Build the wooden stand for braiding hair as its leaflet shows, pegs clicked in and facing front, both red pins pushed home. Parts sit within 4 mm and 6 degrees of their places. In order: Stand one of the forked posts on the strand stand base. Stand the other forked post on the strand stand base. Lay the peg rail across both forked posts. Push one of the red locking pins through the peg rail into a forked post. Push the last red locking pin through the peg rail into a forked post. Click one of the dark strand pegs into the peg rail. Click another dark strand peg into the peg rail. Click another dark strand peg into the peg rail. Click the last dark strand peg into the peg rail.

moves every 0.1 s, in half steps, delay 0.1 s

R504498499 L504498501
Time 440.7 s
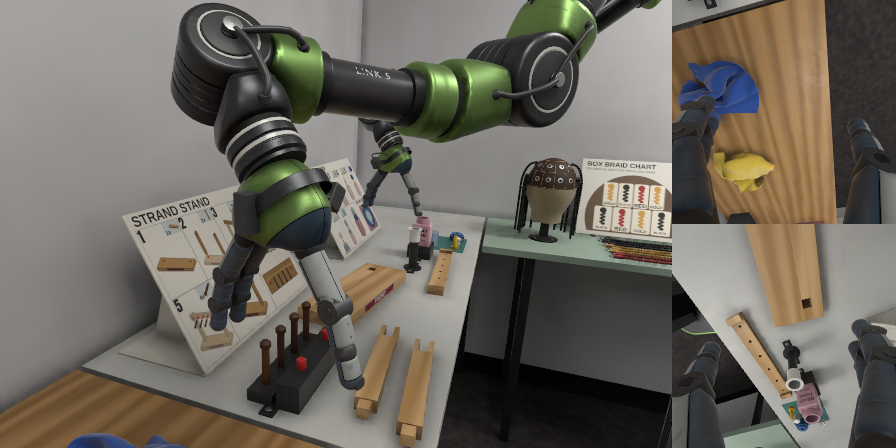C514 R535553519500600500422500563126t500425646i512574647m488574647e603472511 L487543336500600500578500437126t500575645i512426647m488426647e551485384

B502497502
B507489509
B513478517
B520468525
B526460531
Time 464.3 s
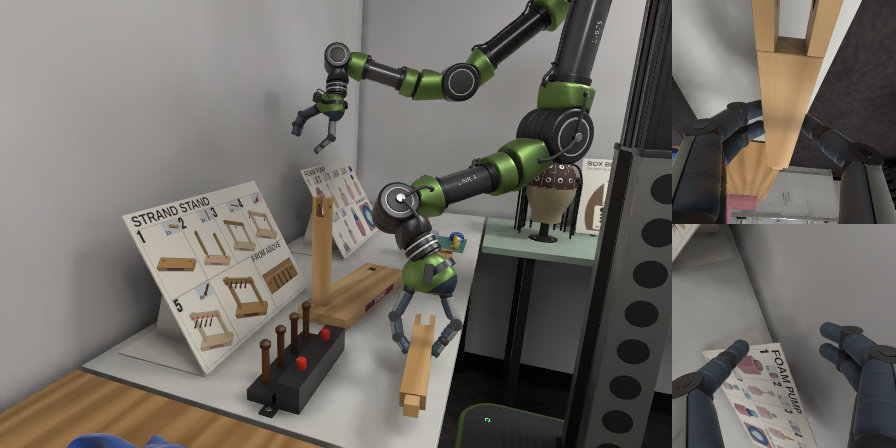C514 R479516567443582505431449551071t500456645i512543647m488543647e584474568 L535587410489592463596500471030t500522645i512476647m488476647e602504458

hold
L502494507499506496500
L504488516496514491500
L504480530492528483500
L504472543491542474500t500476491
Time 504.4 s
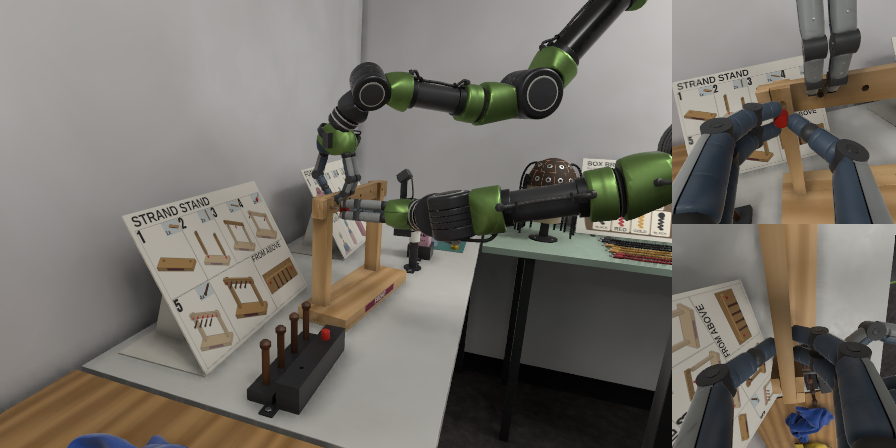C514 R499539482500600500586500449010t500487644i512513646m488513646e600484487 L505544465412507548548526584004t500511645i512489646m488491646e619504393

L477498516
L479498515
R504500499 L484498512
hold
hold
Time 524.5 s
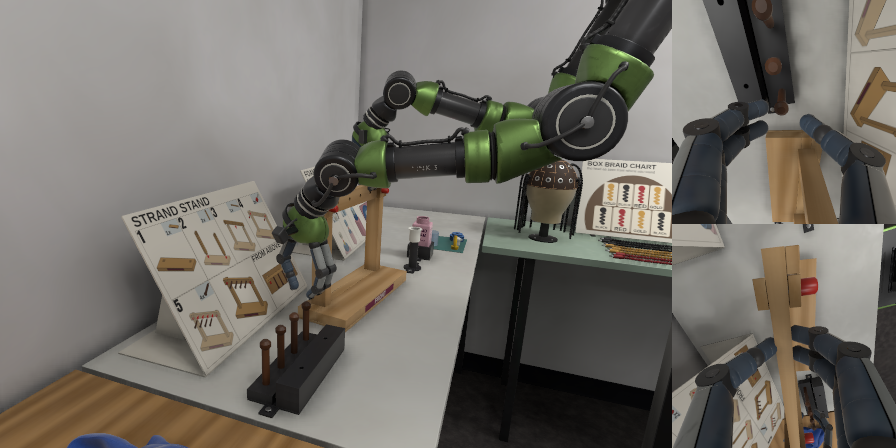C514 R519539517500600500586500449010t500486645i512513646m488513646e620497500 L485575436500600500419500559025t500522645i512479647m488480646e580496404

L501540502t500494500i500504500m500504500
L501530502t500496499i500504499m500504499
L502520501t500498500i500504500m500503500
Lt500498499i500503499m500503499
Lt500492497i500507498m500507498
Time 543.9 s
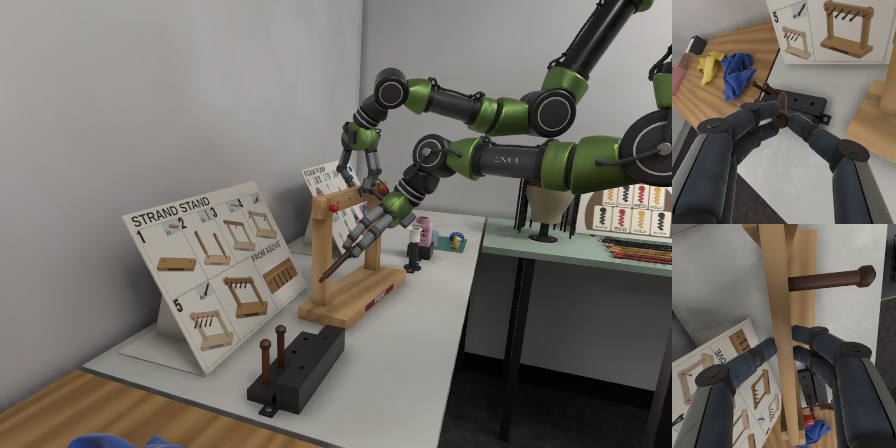C514 R513539506500600500586500449010t500486644i512513646m488513646e614494497 L509558446428556458503563578007t500512645i512487646m488488646e611504399

L560486552446562522500
L560486552445562524500
L560486552443560523500
L559486554443560525500
L557484556445560526500
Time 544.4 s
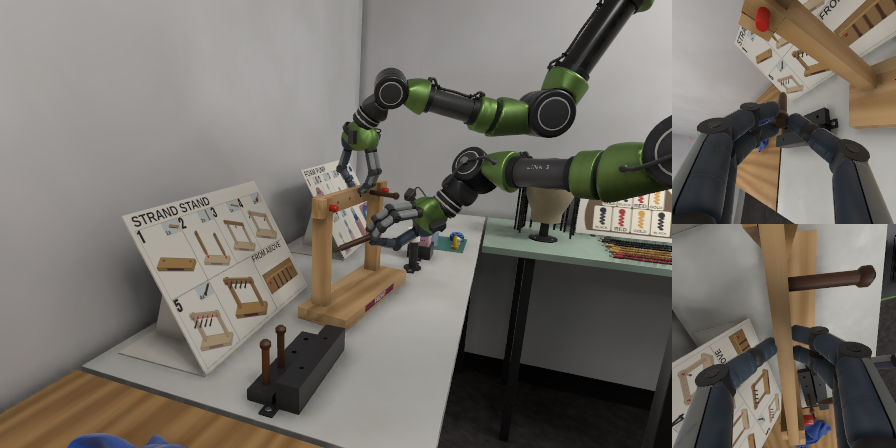C514 R513539506500600500586500449010t500486644i512513646m488513646e614494497 L521554457407528478518589541007t500512645i512487646m488488646e618504393

L556484558444560528500
L556482560444558528500
L553480563444558530500
L550478566443556532500
L547478568443556532500
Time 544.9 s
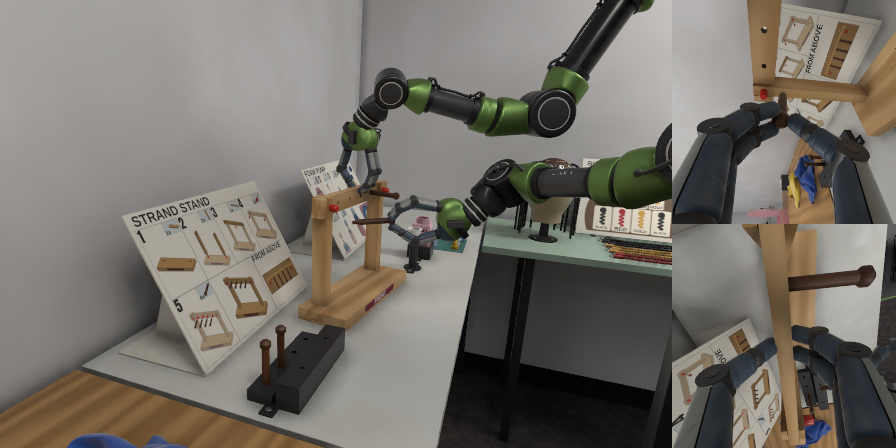C514 R513539506500600500586500449010t500486644i512513646m488513646e613494497 L532550471401507513506600496007t500512645i512487646m488488646e620504389

L540476570445554532500
L533476568449548531500
L520480562459540526500
L510484553469530520500
L500490537480520513500
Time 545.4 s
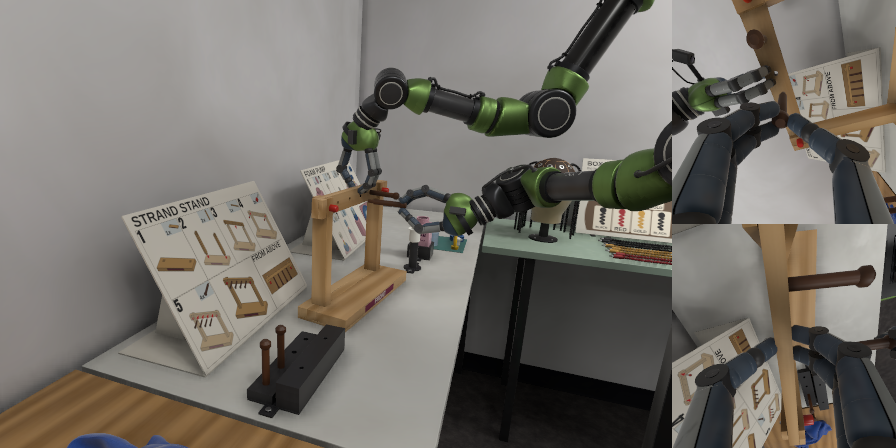C514 R513539506500600500586500449010t500486644i512513646m488513646e613494497 L539545487412497548477589462007t500512645i512487646m488488646e619504389

L493494525
Ri500482491m500478489
L496498505499502502500
hold
hold
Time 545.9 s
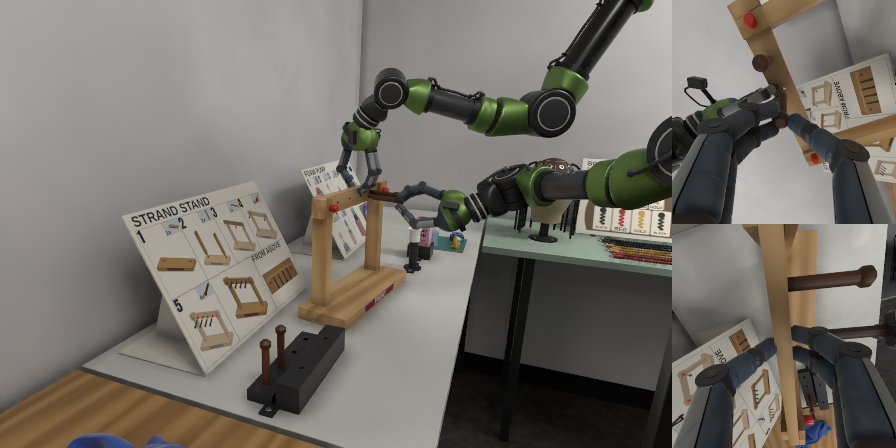C514 R512539506500600500586500449010t500486644i512513646m488513646e613494497 L538545490415497552472587459007t500512645i512487646m488488646e619504391

hold
hold
Lt500487495i500512495m500513495
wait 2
L498498501
L493498504498498499500
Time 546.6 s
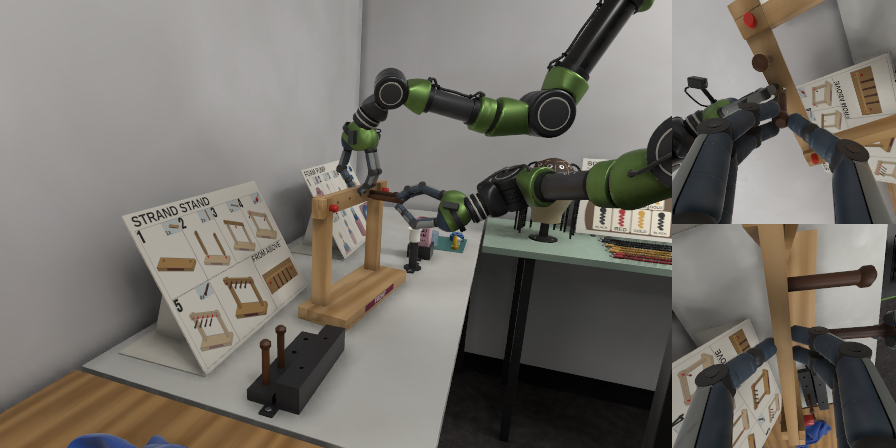C514 R513539506500600500586500449010t500486644i512513645m488513646e614494497 L537545490415497552472587459007t500512645i512487646m488489646e619504391

L487498509t500488495i500511495m500511495
L486500513499498498500
L488500511
L491498508
hold
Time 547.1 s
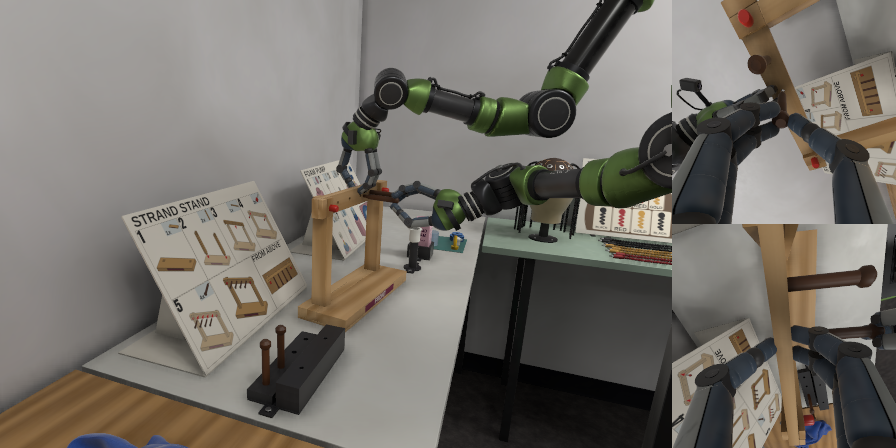C514 R513539506500600500586500449010t500486644i512513645m488513646e614494497 L535545492414498551473587458007t500512645i512488646m488489646e617504394

hold
hold
L498500499
L496500501
L493500502
L493500504
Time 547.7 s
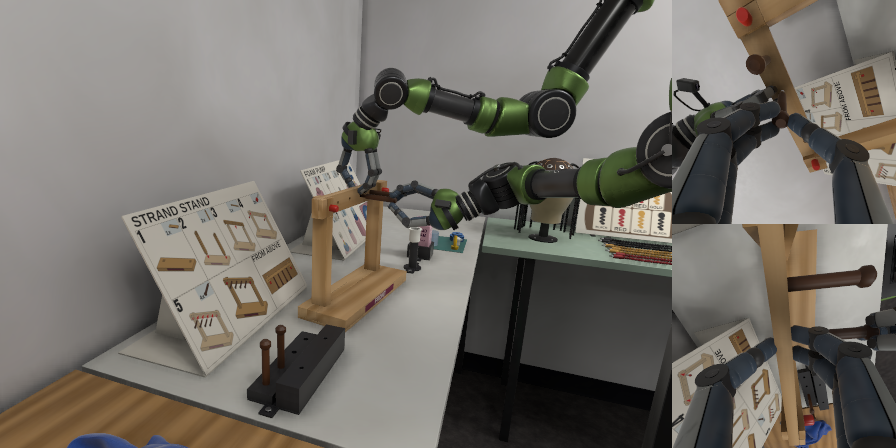C514 R513539506500600500586500449010t500486644i512513645m488513646e614494497 L534545492414498551473587458007t500512645i512488646m488489646e617504395

L490500506
L490498507
hold
hold
hold
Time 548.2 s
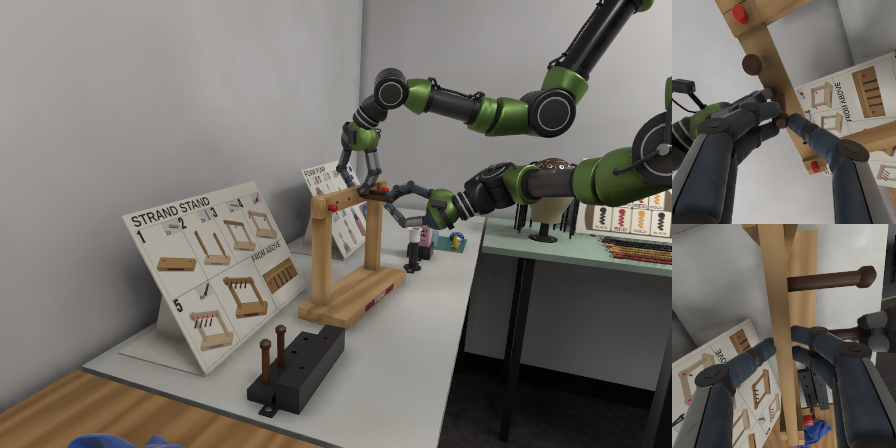C514 R512539506500600500586500449010t500486645i512513645m488512646e613494497 L532545493414498551473587458007t500512645i512488645m488489646e617504396

hold
R507500498 L494496507
R509500496 L490494512
R510500494 L485494515
R512500493 L485496515
R513502491t500522490i500485493m500480490 L484496512t500487494i500511496m500512495
R515502490 L487496511t500486494i500512496
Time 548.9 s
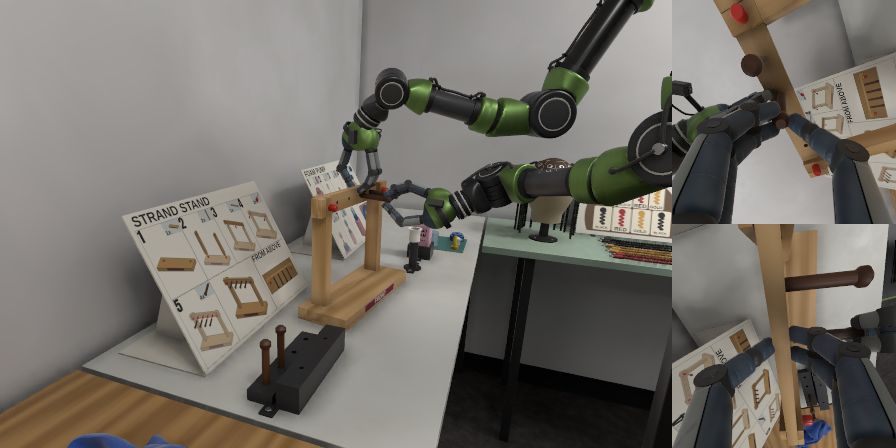C514 R513538506499600500586500449010t500484645i512511645m488511645e614494497 L530545494414498551473587458006t500512645i512488645m488489646e616504397

Lm500512495
R510502493501498498500t500525489i500488494m500483491
R505502495 L497494503
R502502499 L502494501
R500502500 L504494499
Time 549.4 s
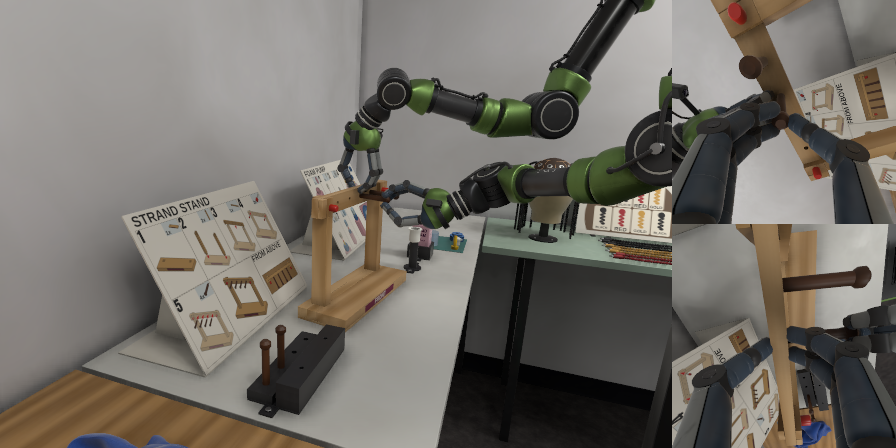C514 R513538505499600501586501450010t500482645i512510644m488509645e615494496 L530545495414498552473587458006t500512645i512488645m488489645e616504398

R498502501 L507496498
hold
L505498497
hold
Ri500485494m500480490
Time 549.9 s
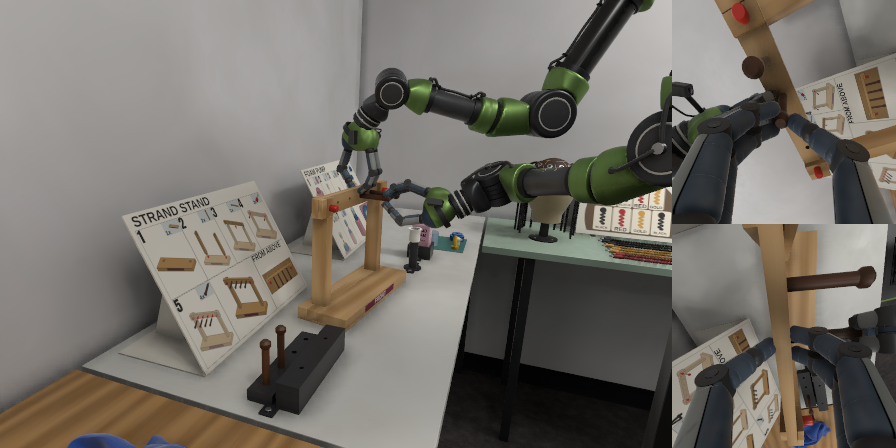C514 R513539505500600500586500450010t500485645i512513645m488512645e614494496 L530544494414498551473587458006t500512645i512488646m488489646e616504397

hold
hold
R502498501
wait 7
R502500499500502500500t500516493i500489496m500485494 L502500499499500502500t500490496i500509496m500509496
R502502499t500505498i500497499m500495498 Lt500497499i500503499m500503499
Rt500499500i500501500m500501500 Lt500501500i500499500m500499500
Rt500498500i500502500m500502500 L504498499t500502500i500498500m500498500
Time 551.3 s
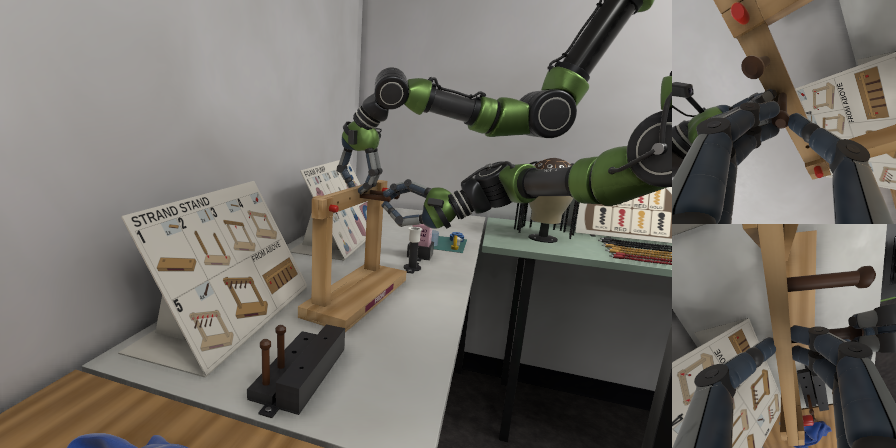C514 R513538505500600500586500449012t500484645i512514645m488513646e614494496 L531544494414498551473586458008t500513645i512487646m488488646e616504397

R502500501t500497500i500503500m500503500 Lt500503500i500497500m500497500
R502496501t500496500i500504500m500505500 L507500496t500505500i500496500m500495500
R502482499t500486500i500514501m500514500 L515500490t500514500i500486500m500485500
R501468496t500485500i500516501m500516501 L522502479496500499500t500518500i500483500m500482500
R494450484499498502500 L526508460487504496500
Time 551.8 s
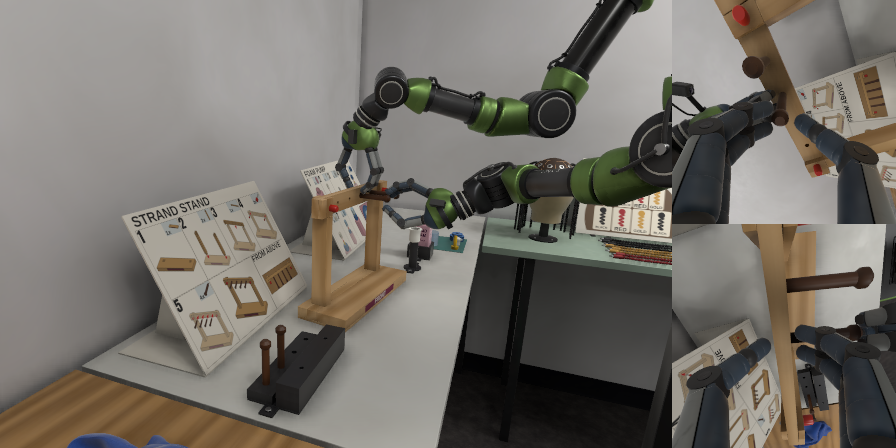C514 R513537505500600500586500449036t500472645i512525646m488525646e614494496 L532545493414498552473586457034t500526645i512475646m488475646e617504395

R483440470 L519514439474508495500i500493500
R473446455m500503500 L501526417457514490500
R468460445 L479534405443518488500
R471484448 L452540399433522485500
R476498460 L429544399426524481500
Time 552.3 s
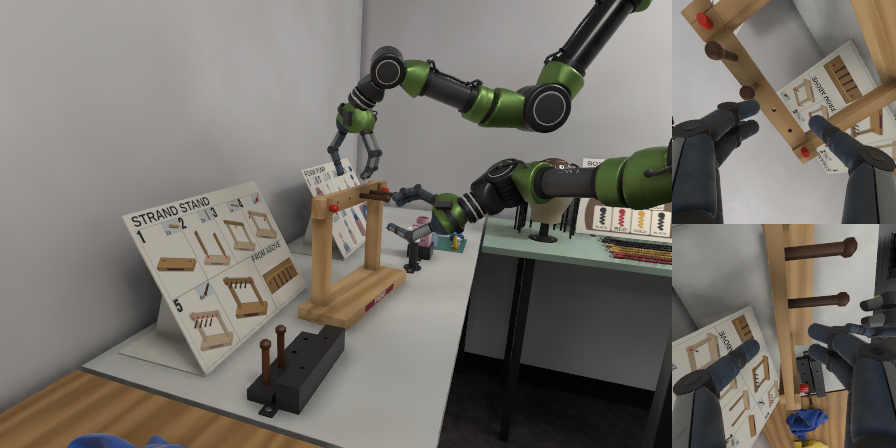C514 R508528497500600500586500450048t500466645i512532646m488532647e608490493 L531551477420521557473571435049t500534645i512468646m488467646e623504385

R488504478 L411544402425528479500
R496504491 L400542405424530476500
L394540403424532474500
R502500501 L391536402427534473500
L390532398428536469500
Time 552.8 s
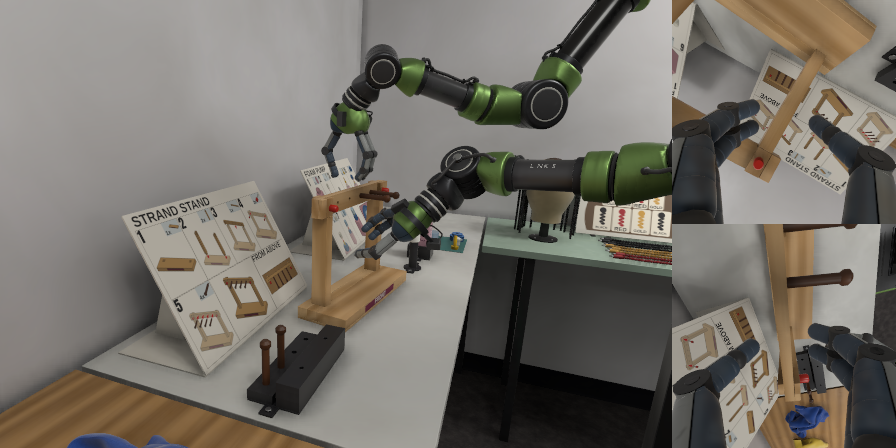C514 R506528494500600500586500450049t500466645i512532646m488532647e606489492 L513560459438559552466539414049t500534645i512468646m488467646e621504390

L389526394430538468500
L392522390433542464500
L397520388436544463500
L404518383438546462500
L411516383441548460500
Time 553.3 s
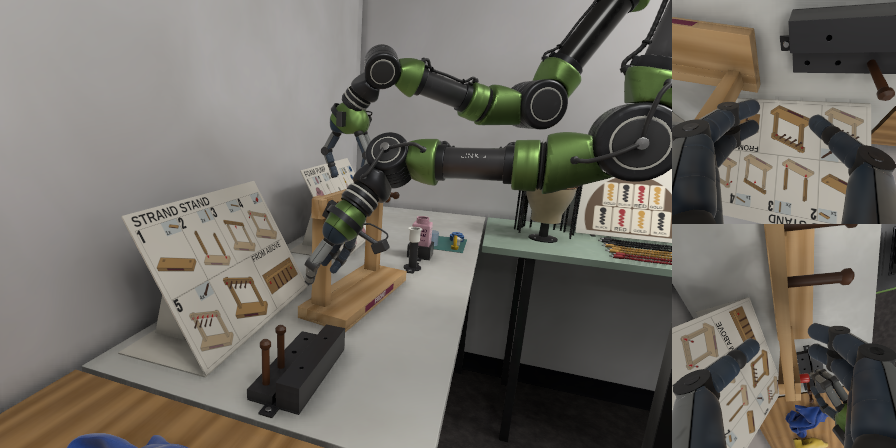C514 R506529494500600500586500450049t500466645i512532646m488532647e606489492 L491567436469590530445509417049t500534645i512468646m488467646e600502401

L425514389448544462500
L441514402455540467500
L459512426468530474500
L473508449478522483500
L487502471488512490500
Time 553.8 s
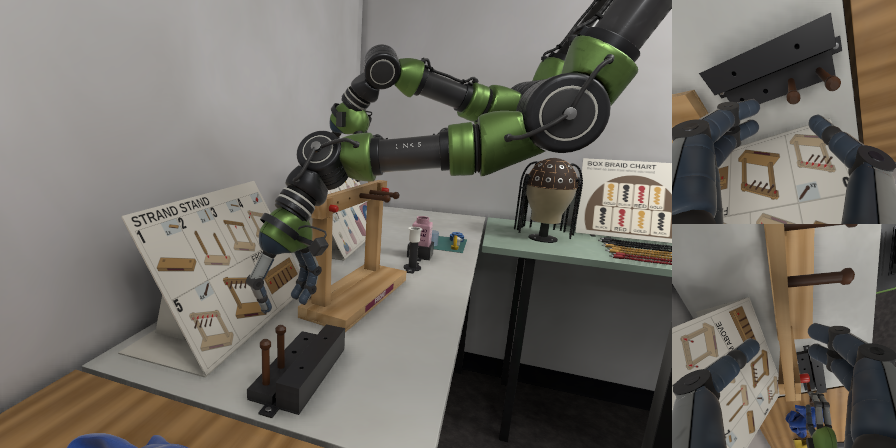C514 R505529494500600500586500450049t500466645i512532646m488532647e606489492 L477571414498600502424500435049t500534645i512468646m488467646e573493404

L498498487493506496500
L503498497
R504498501
hold
hold
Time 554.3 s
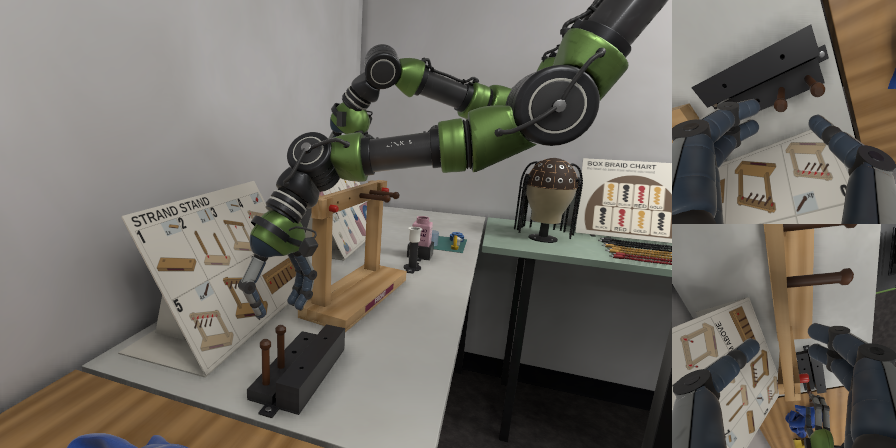C514 R506529494500600500586500450049t500466645i512532646m488532647e606489492 L477571412500600499422500437049t500534645i512468646m488467646e572492404

hold
hold
L503496503
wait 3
R502506501t500504500i500496500m500496500 L502504501t500496500i500504500m500504500
R502514501t500505500i500495500m500495500 L502514501t500488500i500511500m500512500
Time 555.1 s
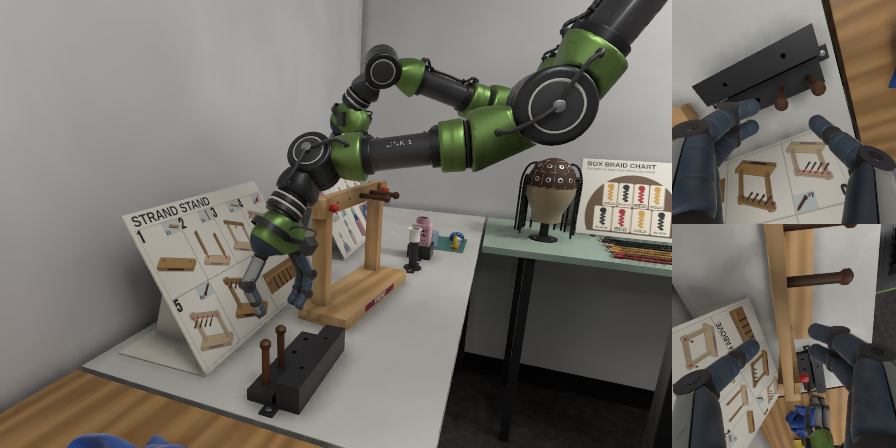C514 R506529494500600500586500450048t500467645i512532646m488532647e606489492 L477571412500600499422500437049t500534645i512468646m488467646e572492405

R502528501500502500500m500495500 L502528501i500511500
R502538501t500505500i500495500m500495500 L502538501501500502500t500489500i500511500m500512500
R502540501t500505500i500495500m500495500 L502540501t500489500i500511500m500512500
R504536501m500495500 L504538501i500508500m500508500
R504526501t500505500i500496500m500495500 L504528501t500496499i500503499m500503499
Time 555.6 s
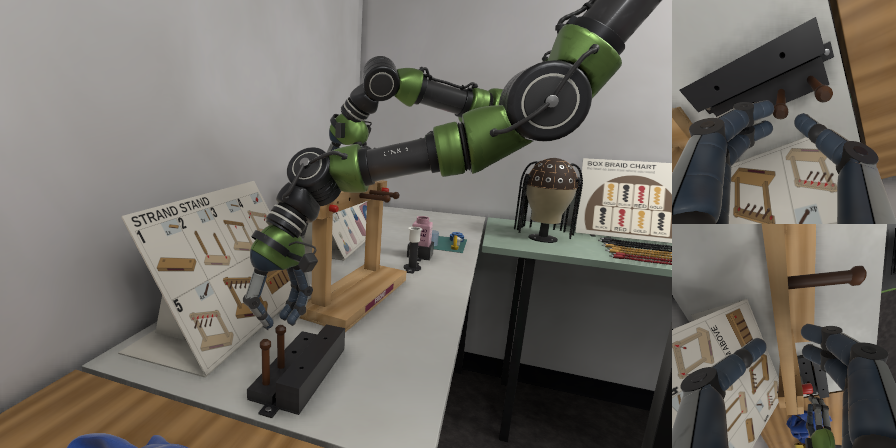C514 R505536494500600500586500449032t500475645i512524646m488524647e607490492 L476579412500600500422500437014t500516645i512485646m488485647e569490405

R504518501500500500500t500504500i500496500m500495500 L504518501t500498500i500502500m500503500
R502510501t500504500i500496500m500495500 Lt500497499i500502499m500503499
Rt500504500i500496500m500495500 Lt500491497i500507498m500507498
Rt500504500i500496500m500495500 Lt500485494i500511496m500511496
Rt500504500i500496500m500495500 Lt500485493i500512496m500512495
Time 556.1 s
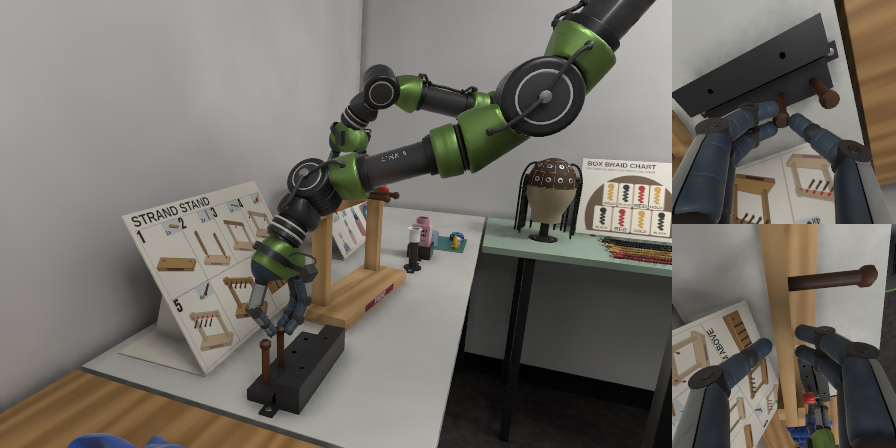C514 R505539494500600500586500449020t500481645i512518646m488517647e607490492 L476581413499600500422500437008t500512644i512487646m488487646e567489405

R504498501t500504500i500496500m500495500 Lm500512495
Rt500504500i500496500m500495500 Li500512496m500512495
R504498501t500504500i500496500m500499499 Lt500487494
Rt500499500i500495500m500500499 L502498501i500512495
Rt500505498i500497499m500494498
Rt500514494i500490496m500486496
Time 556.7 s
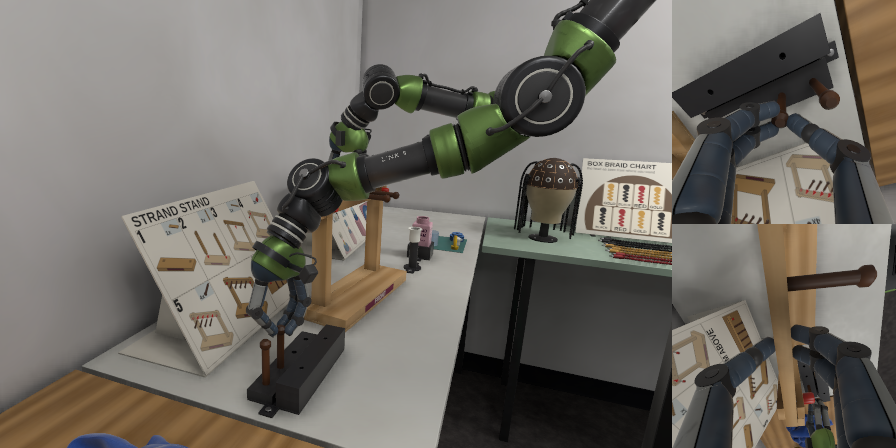C514 R506538494500600500586500449014t500483646i512514647m488514646e607490492 L476582412499600500422500437007t500511644i512487646m488488646e567489405

Rt500523488i500484492m500481492
Rt500525487i500482491m500480491
hold
Rm500480491 L504494501
R502500501t500523489 L504488501
L502478501
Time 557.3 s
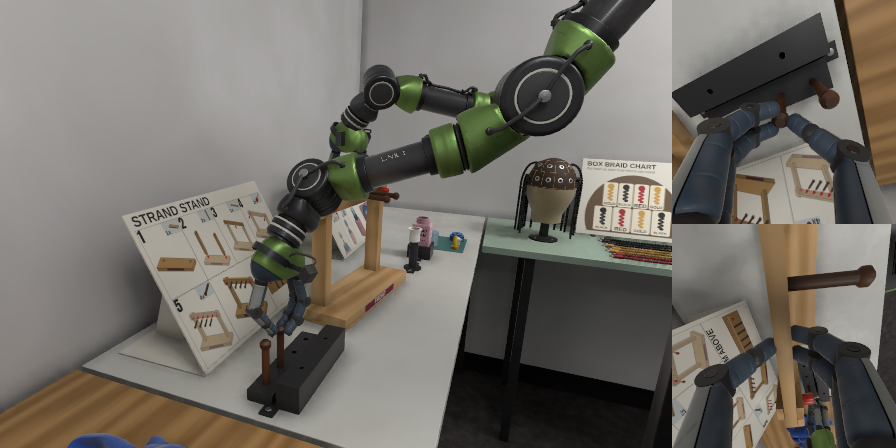C514 R506539494500600500586500449010t500486644i512513646m488513647e607490492 L476581412500600500422500437006t500511644i512487646m488488646e567489405

L502466499
L503452503
L508442509499500504500
L518440526497500512500
L534448549493500523500
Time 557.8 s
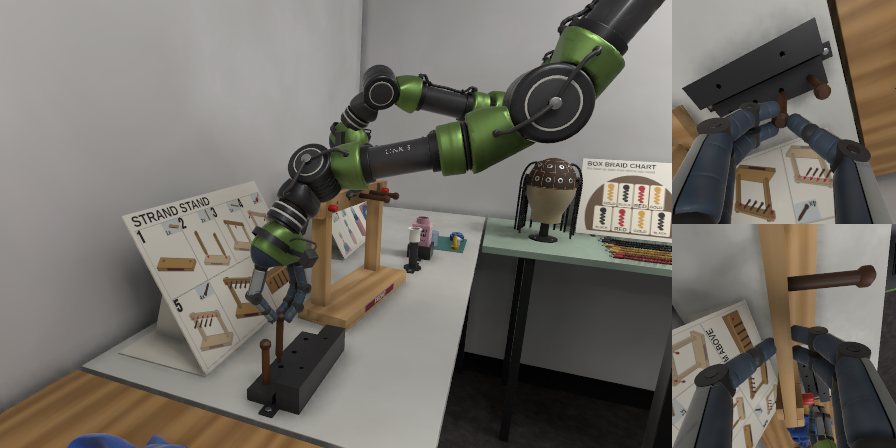C514 R505539494500600500586500449010t500486644i512513646m488513647e607490492 L477573413498600500422498437006t500511644i512487646m488488646e574493405

L557460577491502539500
L581474602489504553500
L605482615490510566500
R504500501 L620484617494516573500
L632480612498522579500
